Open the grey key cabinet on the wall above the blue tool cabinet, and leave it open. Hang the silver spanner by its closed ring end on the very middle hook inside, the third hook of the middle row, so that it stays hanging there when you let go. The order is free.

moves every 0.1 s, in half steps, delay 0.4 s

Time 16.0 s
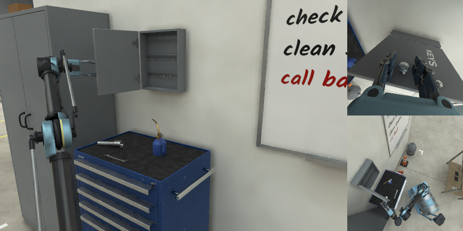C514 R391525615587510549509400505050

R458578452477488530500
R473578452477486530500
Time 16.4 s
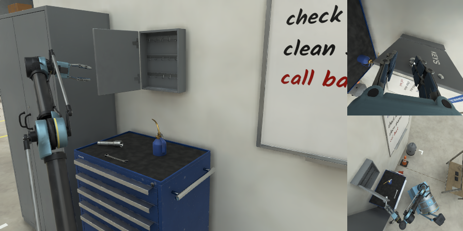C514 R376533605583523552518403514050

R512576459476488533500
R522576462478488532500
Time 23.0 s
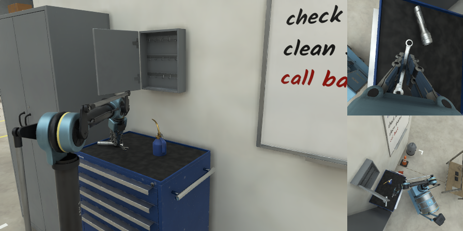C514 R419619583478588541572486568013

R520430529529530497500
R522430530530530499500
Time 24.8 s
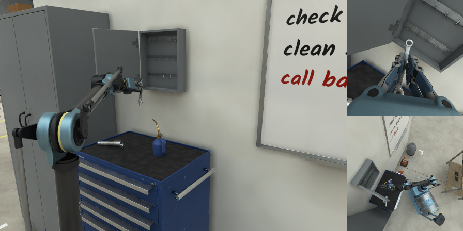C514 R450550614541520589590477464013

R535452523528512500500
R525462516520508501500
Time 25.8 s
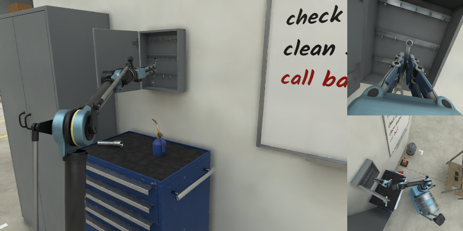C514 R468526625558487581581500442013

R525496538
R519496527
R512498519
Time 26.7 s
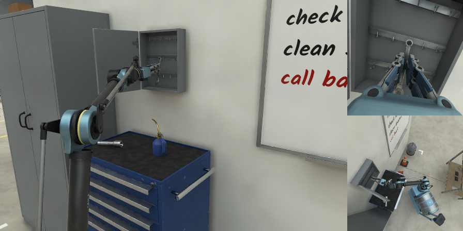C514 R474526634558487581581500442013

R502508506
hold
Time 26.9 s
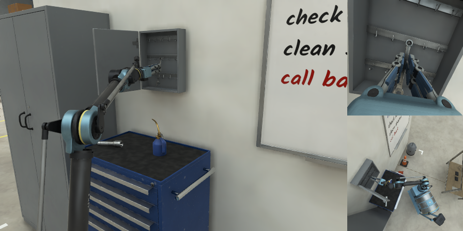C514 R475526635558487581581500442013

R498500501
R497500499
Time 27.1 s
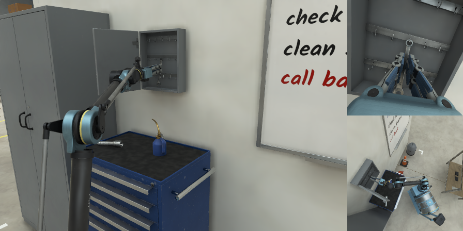C514 R476527637558487581581500442013

hold
hold
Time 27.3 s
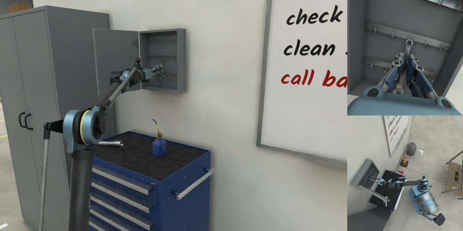C514 R476528637558487581581500442013

hold
R496498500500500500539
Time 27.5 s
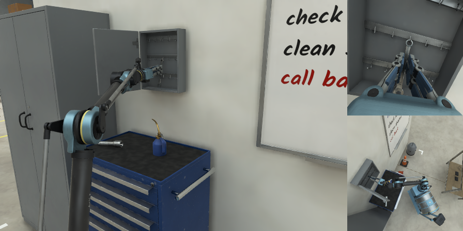C514 R477528638558487581581500442013

hold
hold
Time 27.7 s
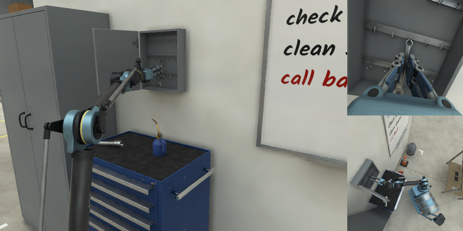C514 R477528637558487581581500442013

hold
hold
hold
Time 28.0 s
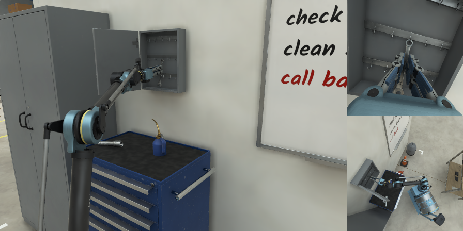C514 R477528637558487581581500442014

R489498489
R476496471
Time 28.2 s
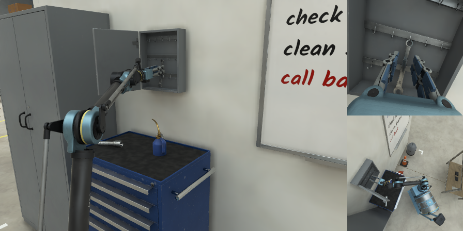C514 R477528637558487581581500442050

R462492450
R453490439
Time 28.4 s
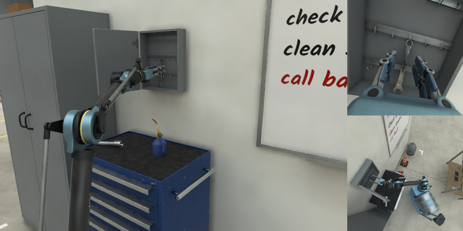C514 R477528637558487581581500442052

R446490431
R444490425
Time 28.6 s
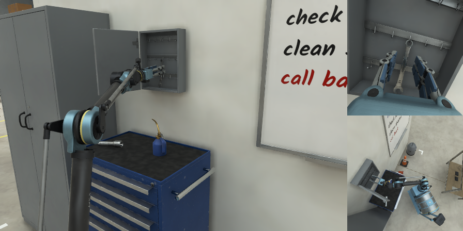C514 R476529637558487581581500442052

R445492429
R452492435
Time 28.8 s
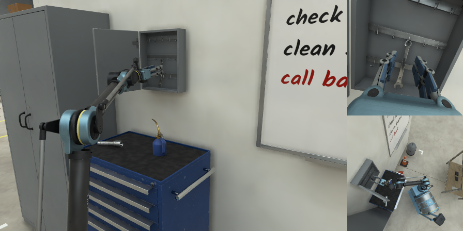C514 R473528632558487581581500442052

R458494447
R466494457
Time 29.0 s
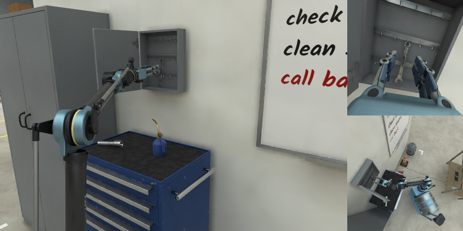C514 R467527624558487581581500442052

R477496474
R489498487
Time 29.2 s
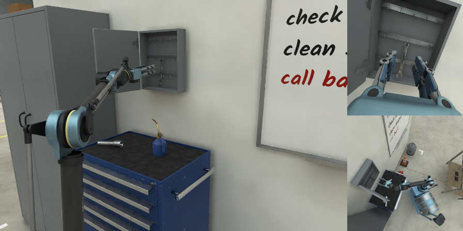C514 R462526616558487581581500442052

hold
hold
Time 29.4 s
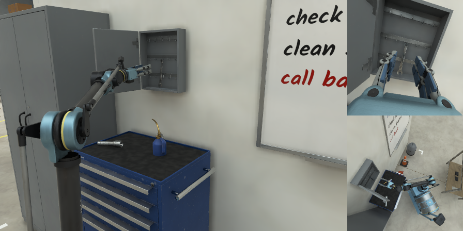C514 R457526610558487581581500442052

hold
hold
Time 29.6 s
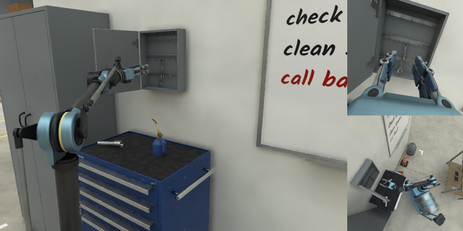C514 R455525607558487581581500442052

hold
hold
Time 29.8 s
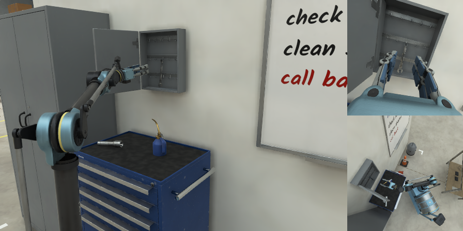C514 R455526607558487581581500442052

hold
hold
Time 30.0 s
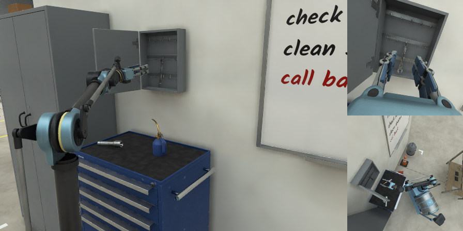C514 R455526607558487581581500442052

hold
hold
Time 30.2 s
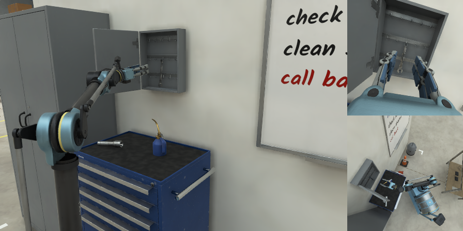C514 R455526607558487581581500442052

hold
hold
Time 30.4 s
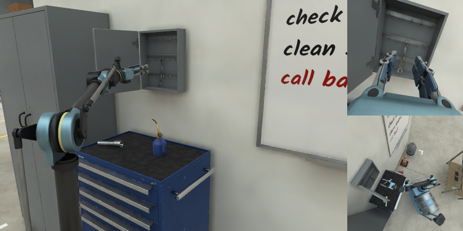C514 R455526607558487581581500442052

done
